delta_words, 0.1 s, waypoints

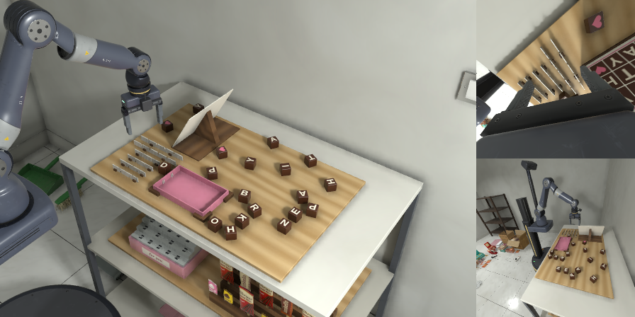R -295 971 1355, 1 100 -2, 83 0 56, 96. Base. Camera 1085, 0 63 77, 100 0 0

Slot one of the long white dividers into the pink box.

R right 24 down 24 away 1 ccw 8 close 26 B500500500
